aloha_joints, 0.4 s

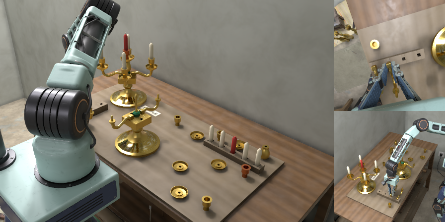R joints -34 65 38 74 -42 51 -11, 380 513 880, 1 6 -100, 100 0 1, 15. Torso joints 441. Base. Camera -275 -616 1613, 62 60 -51, 70 -71 1
[-0.587, 1.141, 0.656, 1.289, -0.739, 0.897, -0.193, 0.11, 0.441, 0.000, 0.000, 0.000]

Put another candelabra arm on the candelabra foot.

[-0.522, 1.024, 0.690, 1.379, -0.698, 0.933, -0.215, 0.04, 0.441, 0.000, 0.000, 0.000]
